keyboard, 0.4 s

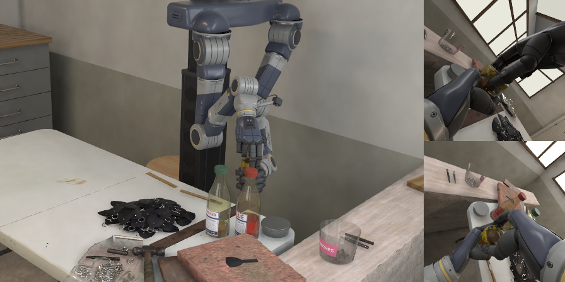R 154 707 1742, 0 100 0, 14 0 -99, 50, tips 22 14 124, 22 79 125, 5 79 125, -10 43 56, -22 41 51. L 109 745 1717, -81 -7 -57, -58 12 81, 0, tips 25 -50 106, 19 -87 125, 5 -43 105, -11 -46 109, -19 -36 102. Camera 859, 2 35 94, 100 -5 0

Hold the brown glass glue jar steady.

R> q4 x16 thumb -1 0 1 index 1 1 1 L> x1
